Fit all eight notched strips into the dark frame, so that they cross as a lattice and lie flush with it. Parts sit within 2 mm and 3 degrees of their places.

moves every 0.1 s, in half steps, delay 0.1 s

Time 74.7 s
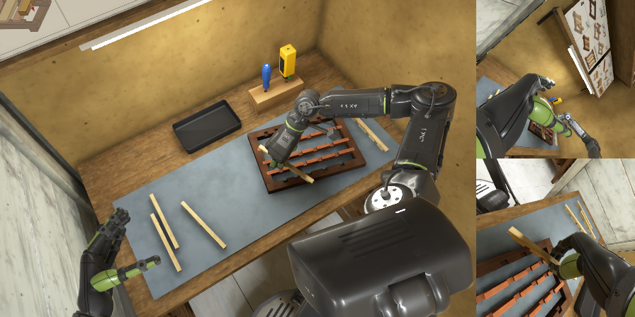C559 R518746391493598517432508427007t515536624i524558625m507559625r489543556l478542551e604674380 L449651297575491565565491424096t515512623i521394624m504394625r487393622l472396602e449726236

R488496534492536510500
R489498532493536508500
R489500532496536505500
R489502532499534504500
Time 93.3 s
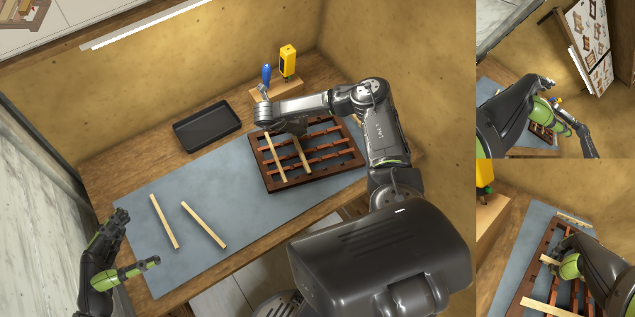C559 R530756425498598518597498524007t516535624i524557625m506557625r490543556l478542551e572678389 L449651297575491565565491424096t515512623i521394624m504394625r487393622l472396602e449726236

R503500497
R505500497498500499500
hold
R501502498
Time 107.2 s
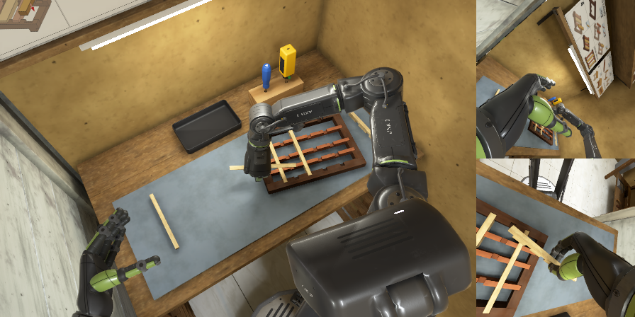C559 R501746385483591539504540408007t515536624i524558625m506558625r490542556l478542551e576671389 L448651297575491565565491424096t515512623i521394624m504394625r487393622l472396602e449726237

R519496519480532502500
R520496522482532502500
R520496522484532503500
R519498519484532505500
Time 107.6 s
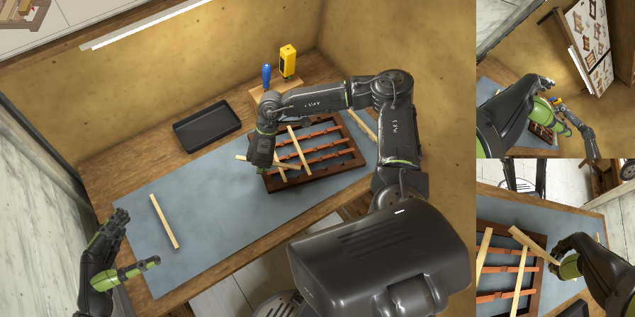C559 R506746390490596527477525406007t515536624i524558625m506558625r490542556l478542551e584672388 L448651297575491565565491424096t515512623i521394624m504394625r487393622l472396602e449726237

R519498519485534506500
R520496522487534506500
R522496522487534508500
R523498520489534507500
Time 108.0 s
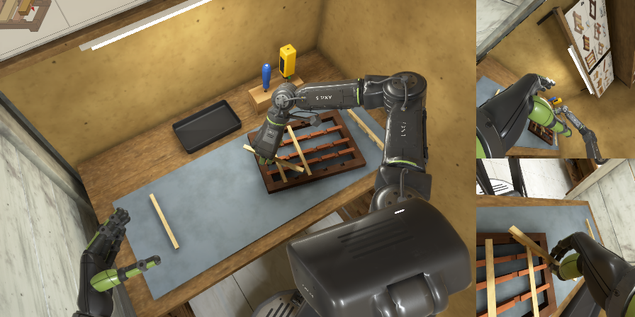C559 R509746394491598519455514412007t515536624i524558625m506558625r490542556l478542551e589672387 L448651297575491565565491424096t515512623i521394624m504394625r487393622l472396602e449726237

R523498520492534506500
R521496520494534506500
R521498520494536506500
R521496520496536505500
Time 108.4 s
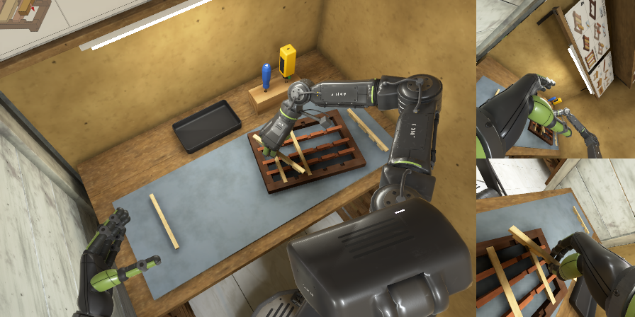C559 R514746399491599514433504426007t515536624i524558625m506558625r490542556l478542551e597672384 L449651297575491565565491424096t515512623i521394624m504394625r487393622l472396602e449726236

R522496522499536504500
R523500520499536502500
R521506520499536502500
R518512517499532502500
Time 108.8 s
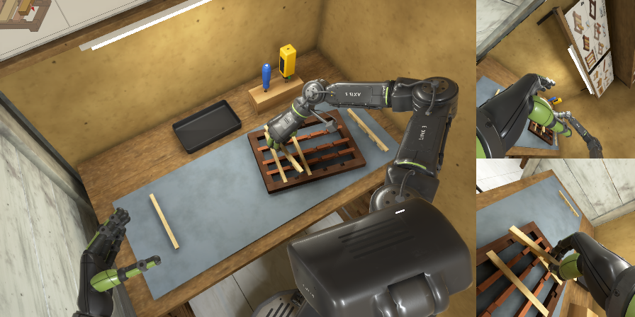C559 R520746405492599514413500450007t515536624i524558625m506558625r490542556l478542551e605670380 L449651297575491565565491424096t515512623i521394624m504394625r487393622l472396602e449726236

R518520517500528500500
R513528511500520500500
R509530505502514501500
R504522501
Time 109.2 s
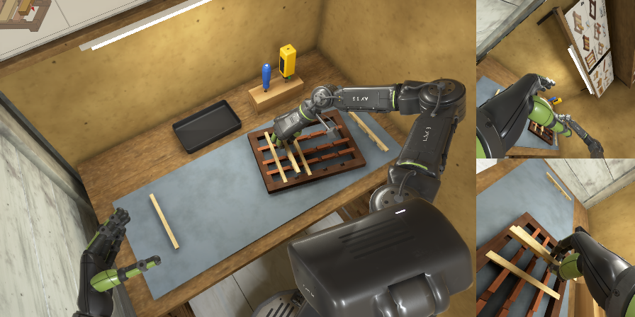C559 R523752409494599515405499468007t515536624i524558625m506558625r490542556l478542551e607671379 L448651297575491565565491424096t515512623i521394624m504394625r487393622l472396602e449726236

R501514498
hold
hold
hold
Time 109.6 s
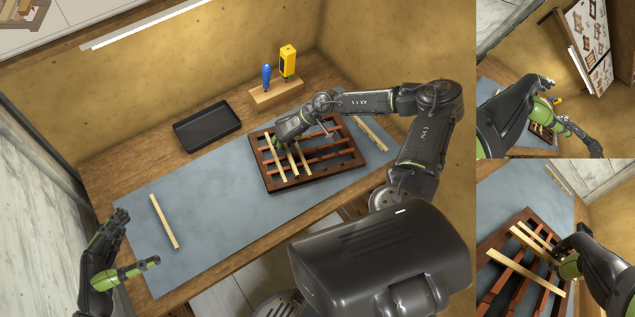C559 R523755409494599516405499469007t515536624i524558625m506558625r490542556l478542551e606671379 L448651297575491565565491424096t515512623i521394624m504394625r487393622l472396602e449726236

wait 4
R497496495
hold
hold
Rt502514495i498492497r500501500
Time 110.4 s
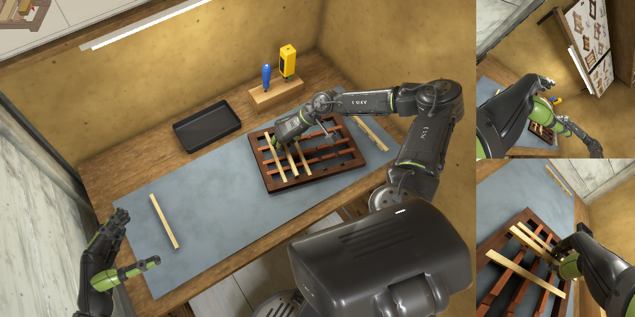C559 R523755409494599516405499469007t515536624i524558625m506558625r490542556l478542551e606671379 L448651297575491565565491424096t515512623i521394624m504394625r487393622l472396602e449726236

hold
R501498498498500499500
R501504498497498503500
R499510497497496508500
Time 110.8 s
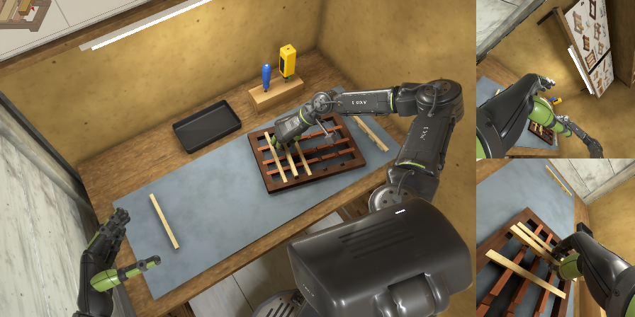C559 R523755409494599515405499469007t516536624i523558625m506558625r490543556l478542551e606671379 L449651297575491565565491424096t515512623i521394624m504394625r487393622l472396602e449726236

R501510498498498506500
R501508498
R501504498
R503502499502500501500
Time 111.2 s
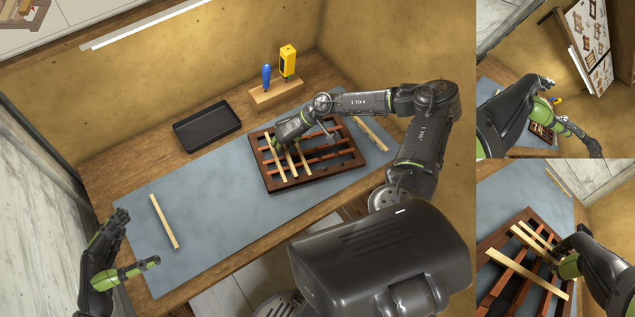C559 R523758409491599513406495468007t516536624i523558625m506558625r490543556l478542551e605672380 L449651297575491565565491424096t515512623i521394624m504394625r487393622l472396602e449726236

hold
R503500497
R503500497502500501500
R501500498
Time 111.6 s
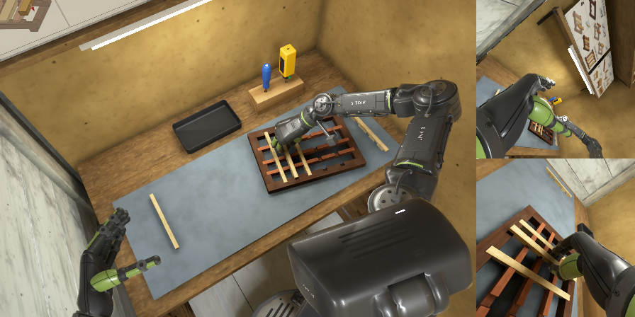C559 R523758409490599514406495468007t516536624i523558625m506558625r490543556l478542551e605672380 L448651297575491565565491424096t515512623i521394624m504394625r487393622l472396602e449726236

hold
R499498497t500514495
hold
hold
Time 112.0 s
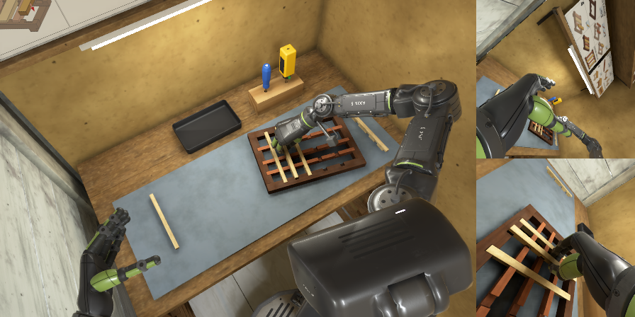C559 R523759409490598515406495468007t515536624i523558625m506558625r490543556l478542551e605672380 L448651297575491565565491424096t515512623i521394624m504394625r487393622l472396602e449726236

R501500498500498500500
R498502499500496500500
R498502499
R501502498
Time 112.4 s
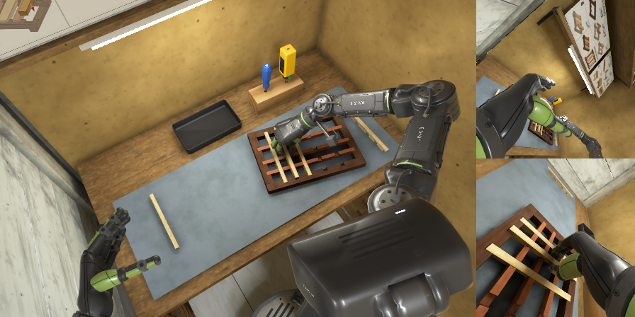C559 R523760409490598515406495466007t515536624i523558625m506558625r490543556l478542551e604673380 L448651297575491565565491424096t515512623i521394624m504394625r487393622l472396602e449726236

R501502496
hold
R502500494
R500502494
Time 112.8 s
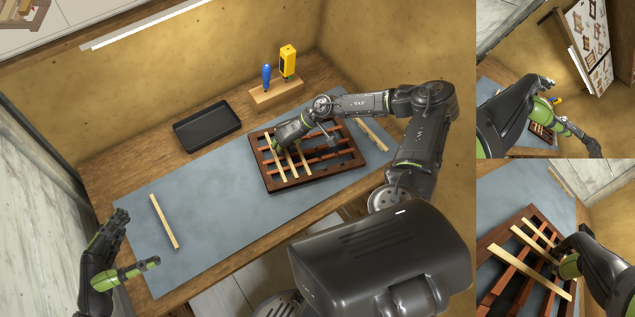C559 R523760409490598515406495466007t515536624i523558625m506558625r490543556l478542551e604673380 L449651297575491565565491424096t515512623i521394624m504394625r487393622l472396602e449726236

R499502496
R501500498
R501502498
R499504497
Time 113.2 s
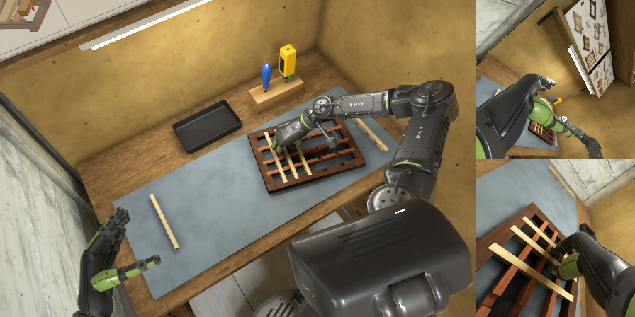C559 R523761409490598515406495466007t515536624i523558625m506558625r490543556l478542551e604673380 L448651297575491565565491424096t515512623i521394624m504394625r487393622l472396602e449726237

R501504498
R501502498
R501502498
hold
hold
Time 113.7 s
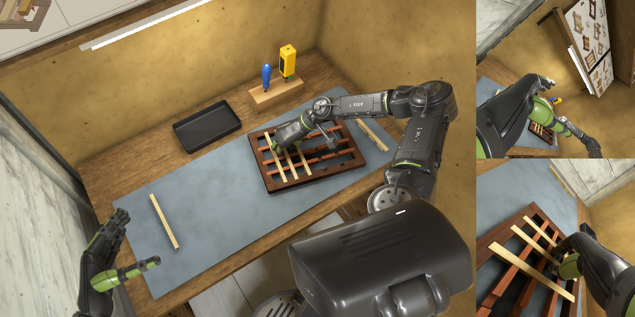C559 R523762409490598515406495466007t515536624i523558625m506557625r490543556l478542551e603673381 L449651297575491565565491424096t515512623i521394624m504394625r487393622l472396602e449726237

R501500498t500507498i500496499m500497499
Rt499500500i500500501m500499500
Rt500498500i500502500m500502500
Rt500498500m500502500
hold
R501498498
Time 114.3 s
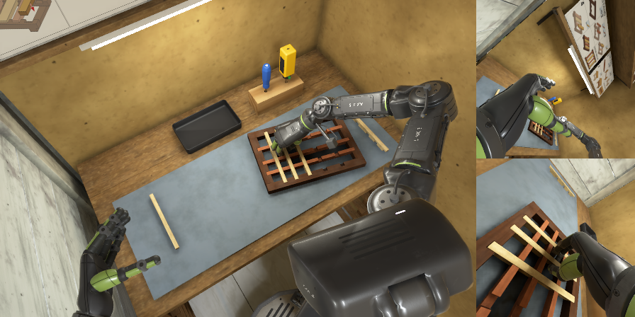C559 R523762409489598515406495466011t515533624i523560625m506558624r490543556l478542551e603673381 L449651297575491565565491424096t515512623i521394624m504394625r487393622l472396602e449726237

Rm500502501
Rm500503501
R501496498
R501488498
R501476496m500503500
R501458496
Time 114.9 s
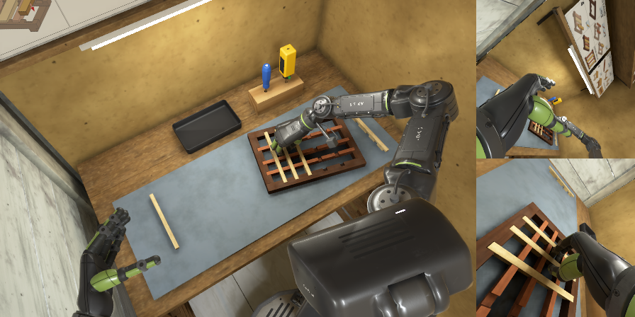C559 R523761409490598514406495466013t515533624i523560625m506561625r490543556l478542551e604673381 L448651297575491565565491424096t515512623i521394624m504394625r487393622l472396602e449726237

R497446495r500499501l500499501
R487442487502500501500i500501500r500498503l500498504
R472448478505498504500t500497500i500503500m500502500r500499503l500499503
R453462465507498504500r500498506l501499505
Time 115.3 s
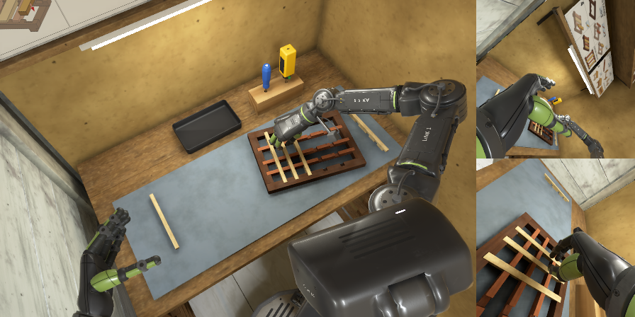C559 R521750407489598516406495466013t515533624i523561625m506562625r490542558l478540553e607670379 L449651297575491565565491424096t515512623i521394624m504394625r487393622l472396602e449726236

R436478453508496507500r500499505e478500514
R426488445509496510500r500500504l500500503e468502519
R422494444509496511500r500500502l500500502e462508519
R421498440508496513500r500500502l500500502e454508523
